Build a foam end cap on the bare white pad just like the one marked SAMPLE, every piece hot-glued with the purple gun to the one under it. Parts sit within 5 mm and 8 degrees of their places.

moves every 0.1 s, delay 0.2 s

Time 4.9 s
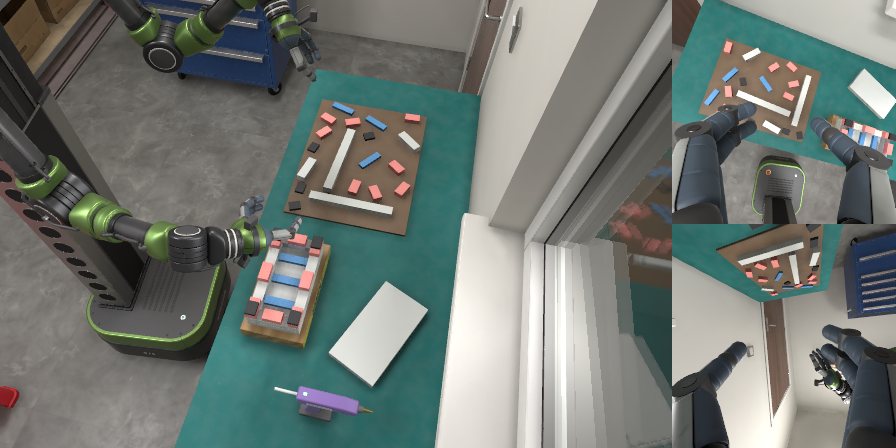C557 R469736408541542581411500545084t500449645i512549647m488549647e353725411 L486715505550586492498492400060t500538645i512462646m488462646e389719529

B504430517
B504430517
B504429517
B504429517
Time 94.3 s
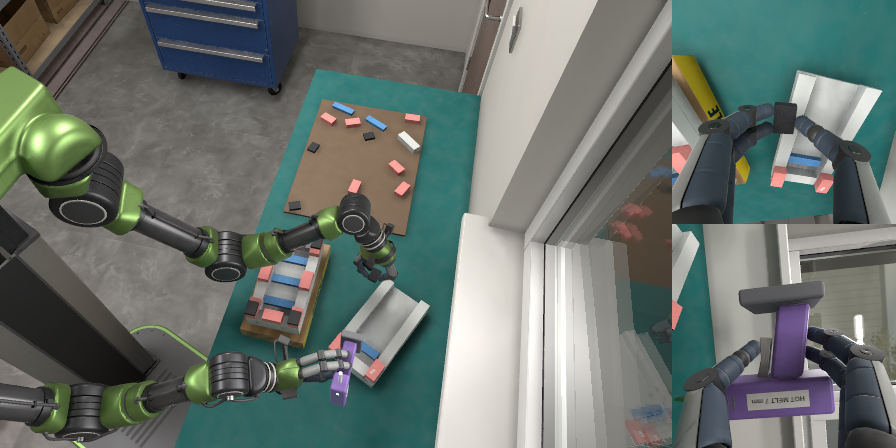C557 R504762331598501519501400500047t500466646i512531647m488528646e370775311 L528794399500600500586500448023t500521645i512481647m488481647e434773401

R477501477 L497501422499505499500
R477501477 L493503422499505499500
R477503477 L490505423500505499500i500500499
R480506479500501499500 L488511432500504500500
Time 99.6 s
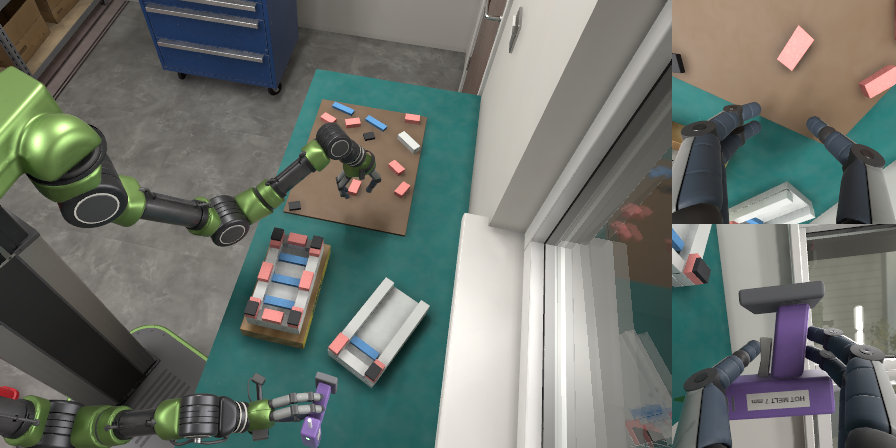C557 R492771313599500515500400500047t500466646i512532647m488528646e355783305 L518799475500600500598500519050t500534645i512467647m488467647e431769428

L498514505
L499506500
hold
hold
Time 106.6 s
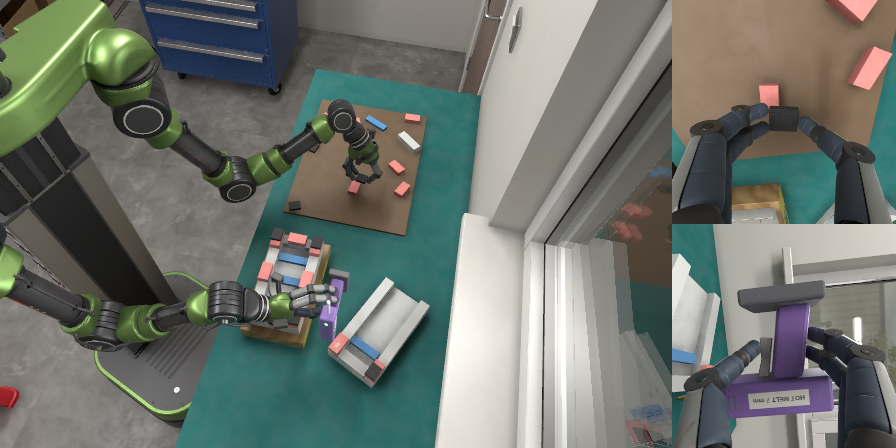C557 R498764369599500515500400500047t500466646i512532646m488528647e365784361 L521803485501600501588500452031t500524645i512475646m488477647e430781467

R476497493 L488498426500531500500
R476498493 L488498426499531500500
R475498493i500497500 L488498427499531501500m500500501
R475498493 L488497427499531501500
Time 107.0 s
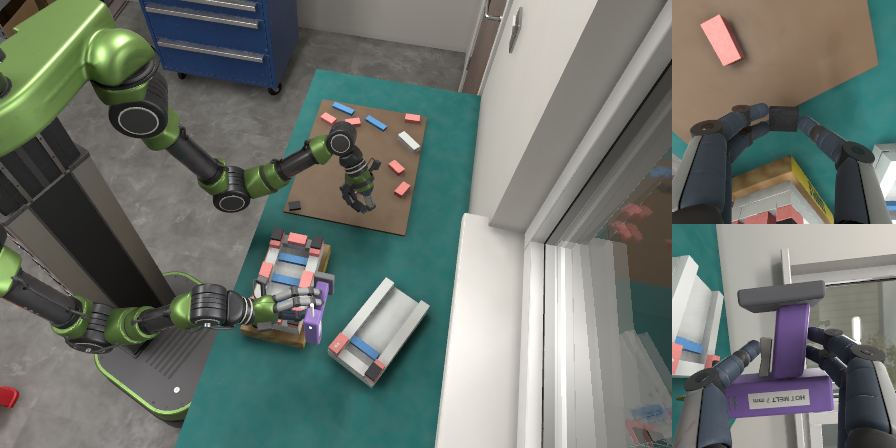C557 R490763366599500515500400500047t500466646i512532646m488528647e359786361 L517802459501600501564500423031t500524645i512475646m488477646e428783460

R475499493 L488497427500531500500
R475499492 L488498427499531500500t500501500m500501499
R475500492 L488499427499531500500i500500501
R475500493 L488498427499530500500
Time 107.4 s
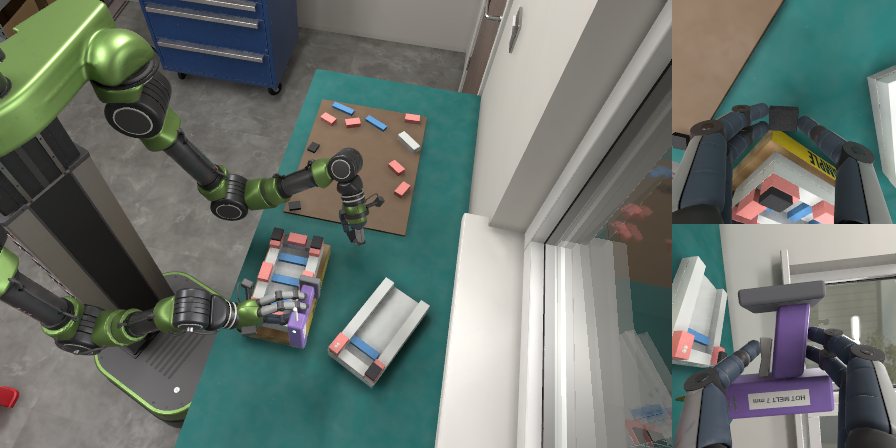C557 R482762364599500515500400500047t500466646i512532647m488528647e351788361 L514801436500600501535501407031t500524645i512475646m488476647e430782453

R476501493 L488498427500530500500
R476502493 L488498427500530500500t500499500i500500499
R478505494 L488498427499529500500
R482507495 L488498427499529501500
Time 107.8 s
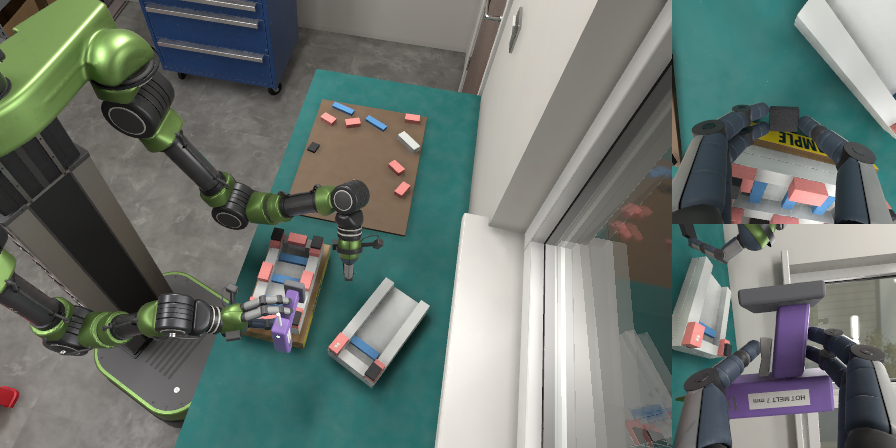C557 R473763361599500515500400500047t500466646i512532647m488528647e344789361 L510801407501600501494501400032t500525645i512475647m488477646e434780444

R488508497 L488498427499528501500
R493506499 L488498428500528500500t500498500i500501500m500501500
R497504500 L489500433500525500500
L490501442499521500500
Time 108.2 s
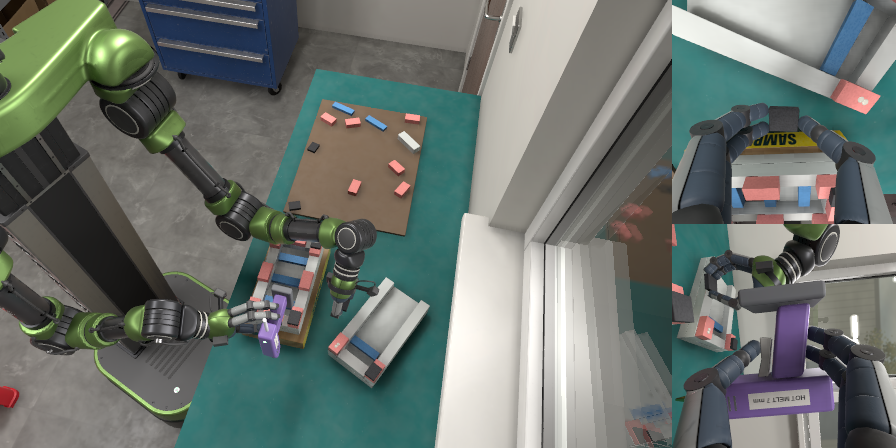C557 R467765359599500515500400500047t500466646i512532647m488528647e336789362 L506801381500600501459501409032t500524645i512475646m488477646e440774432

L493504463499514500500
L496506483t500499500
L498506497
hold
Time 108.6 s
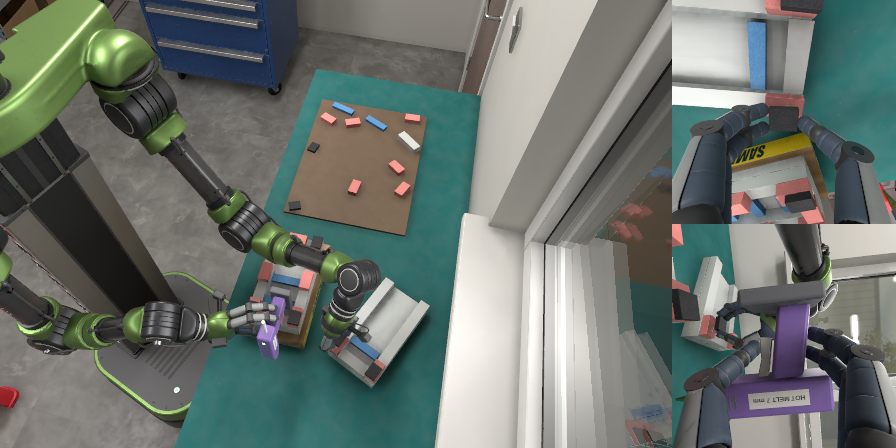C557 R466767359599500515500400500047t500466646i512532647m488528647e335789362 L503802360500600501436501423031t500524646i512475646m488477647e445767420

hold
hold
hold
Lt500500499
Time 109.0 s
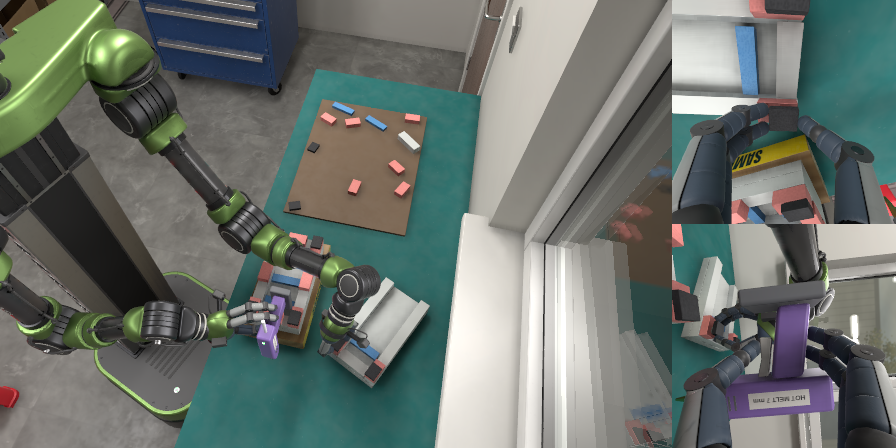C557 R466767359599500515500400500047t500466646i512532647m488528647e335789362 L503803359500600501435501424031t500524646i512475646m488477647e445767420

hold
L500499501
R500499501 Lt500499500
Lt500498500i500501500
L499499501t500497500i500502500m500502500
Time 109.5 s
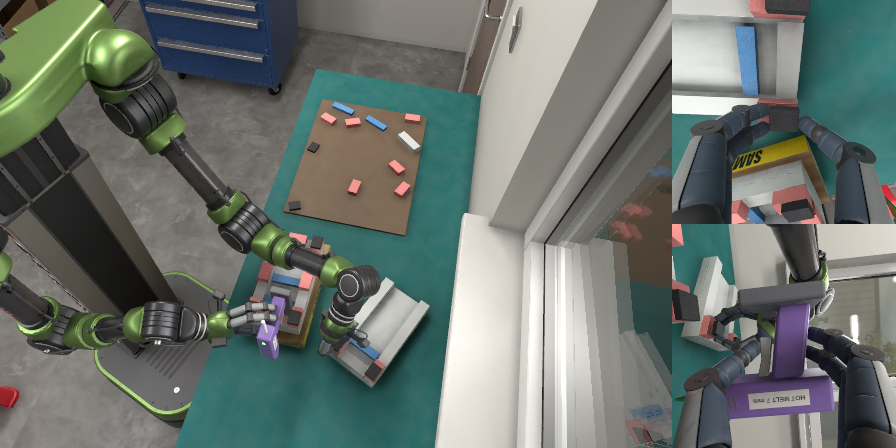C557 R466767359599500515500400500047t500466646i512532647m488528647e335789362 L503803359500600501435501424031t500524645i512475646m488477646e445767420

Lt500498500
Li500501500m500501500
L498500501t500499500
L498502501
L498504501
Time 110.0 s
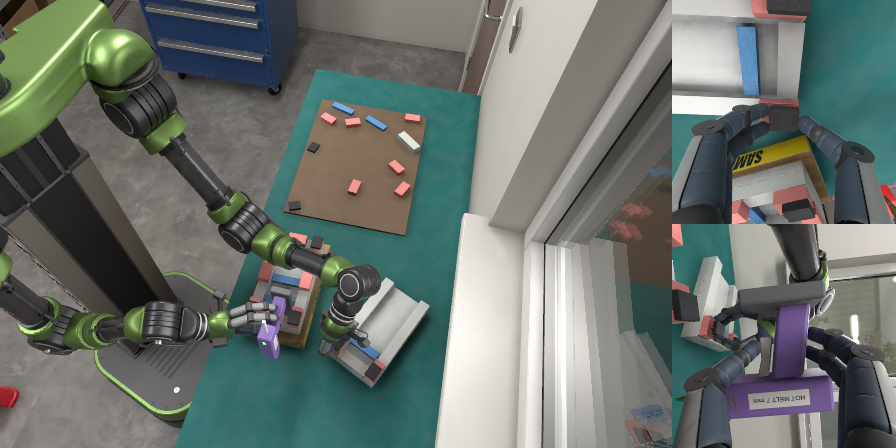C557 R466767359599500515500400500047t500466646i512532647m488528647e335789362 L503803359500600501435501424031t500524645i512476647m488477647e445767420

L498505501t500499500
L498506501i500499500
hold
L499502501t500500499
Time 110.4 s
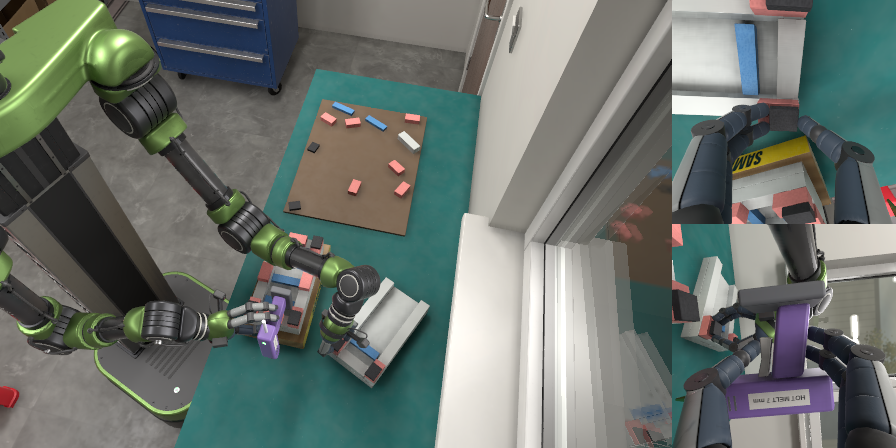C557 R466767359599500515500400500047t500466646i512532647m488528647e335789362 L503804360500600501435501424031t500524645i512476647m488477647e444767420

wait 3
L499500500t500499500
hold
Lt500501500m500499500
Lt500502500i500497500m500497500
Lt500504500i500496500m500496500
Lt500505500i500494500m500495500
Lt500506500i500493500m500491500
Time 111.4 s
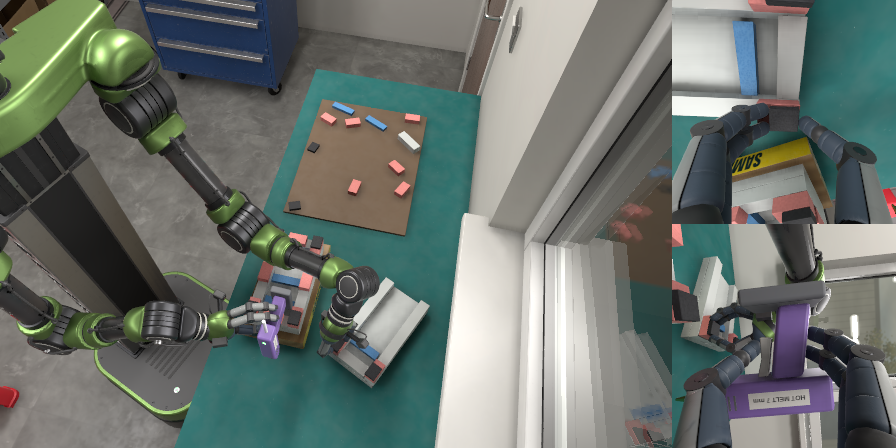C557 R466767359599500515500400500047t500466646i512532647m488528647e335789362 L502806360501600501435501424033t500525645i512475646m488477646e444768421

Li500493500m500491500
Li500493501m500492501
Lm500494501
hold
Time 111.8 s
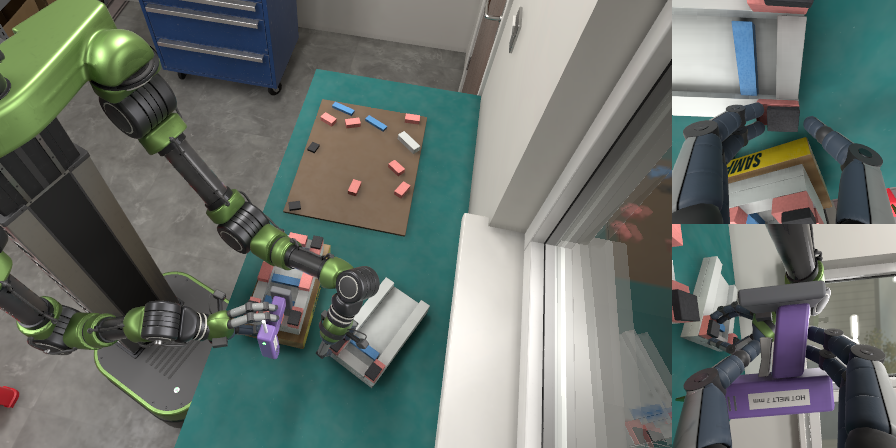C557 R466767359599500515500400500047t500466646i512532647m488528647e335789362 L502806360501600501435501424045t500531645i512469646m488470646e444768421

hold
L499499501m500501500
L499493501m500503500
L500484503500499500500m500504500
L505474514500495500500i500502500
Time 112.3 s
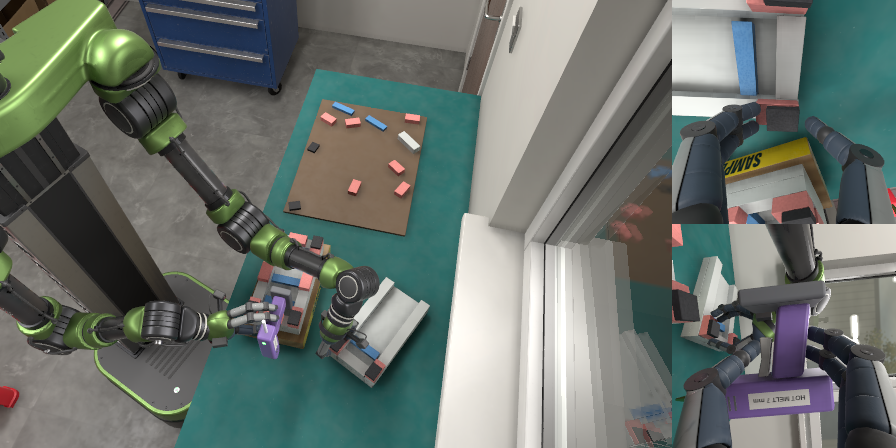C557 R466767359599500515500400500047t500466646i512532647m488528647e335789362 L502806360501600501435501424050t500532645i512466647m488465647e444768421

L511470529500489500500i500503500
L518476549500482500500i500504500
L524485563500477501500
L527493572500474501500
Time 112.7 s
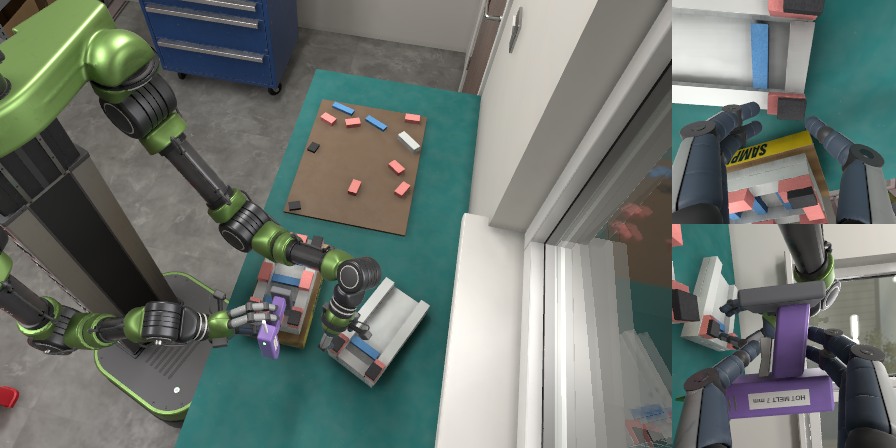C557 R466767359599500515500400500047t500466646i512532647m488528647e335789362 L504799364501600501439501421048t500532645i512466647m488468647e445768422

L528496574500473500500
L528498574500472500500
Rm500496499 L527499573500472500500
L527499573500472500500
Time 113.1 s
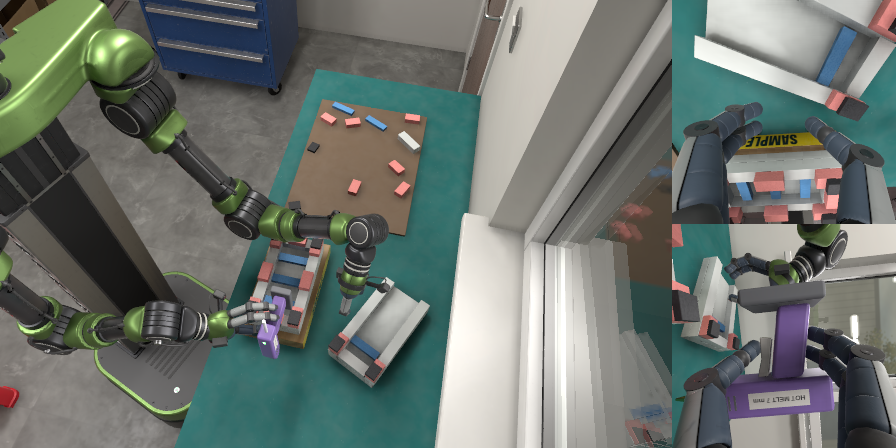C557 R466767359599500516500400500047t500466646i512532647m488528647e335789362 L513795387500600500465500406047t500532645i512468647m488468647e446771434

R498499500500501500500 L527500574501472500500
L528500574501472499500
R500497500 L528501574501473499500
R509490501 L528501573501473499500
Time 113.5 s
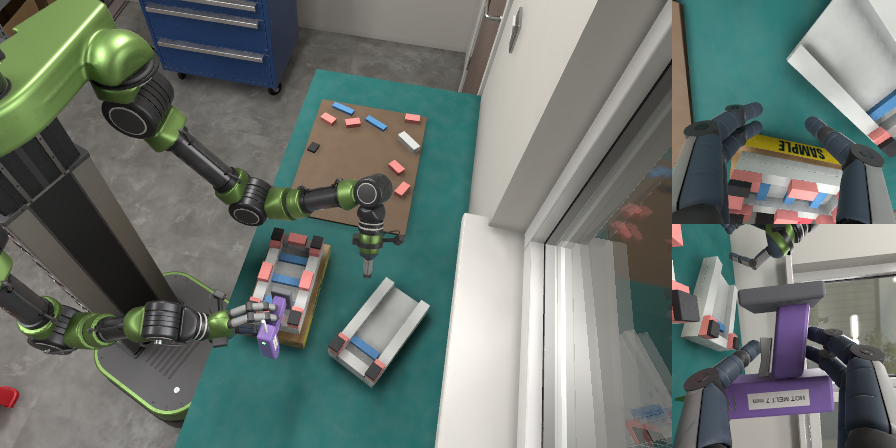C557 R466767359599500515500400500047t500466646i512532647m488528647e335789362 L524795413499600499499499400047t500532645i512469647m488468647e446773445

R521484501 L528502573501473500500
R541484502500501500500 L528503573500473500500
R559489502 L528505574500474500500
R572494503499502500500 L528505574501475499500
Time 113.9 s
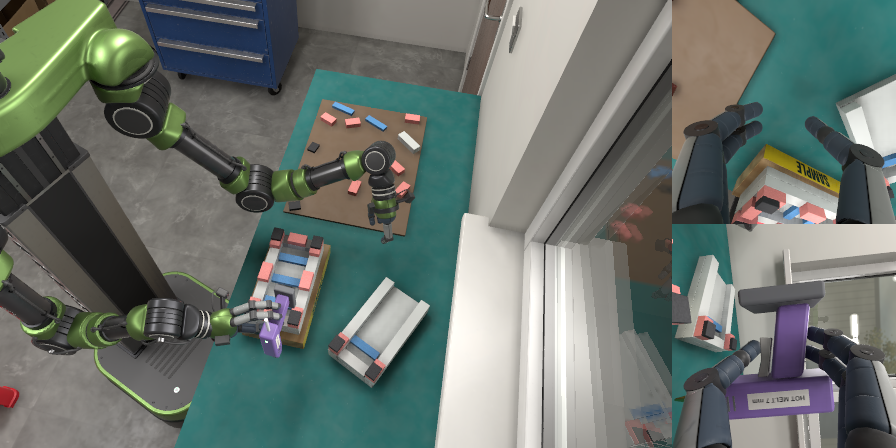C557 R469764360599500515500400500047t500466646i512532647m488528647e340789361 L534796439499600500532500405047t500532645i512469647m488468647e449772455

R575499503 L527507574501475499500
R575505503500502499500 L527510573501475499500
R571511502500502500500 L525516570501477499500
R557525502500502500500 L520529556501482499500
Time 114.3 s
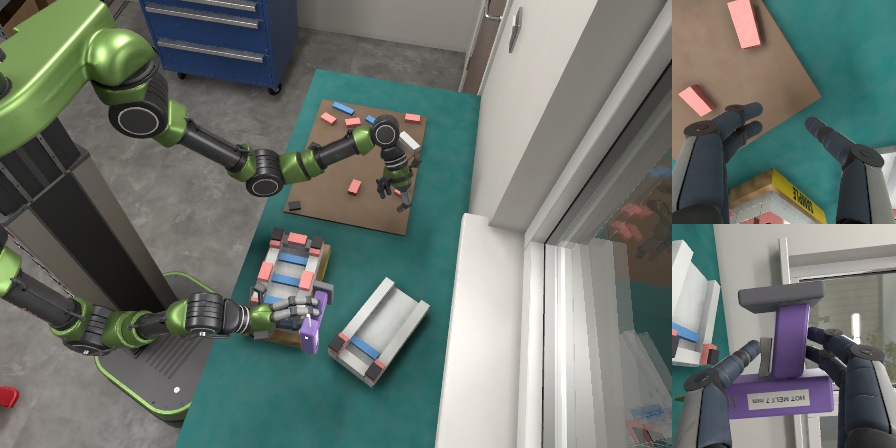C557 R493762361599500513500400500047t500466646i512532647m488528647e362785360 L544798466499600499560500420047t500532645i512469647m488468647e453768465

R540535501 L514539540501487499500
R520534500 L507535521
R507522499 L501522508501497499500
R499511499 L499509500
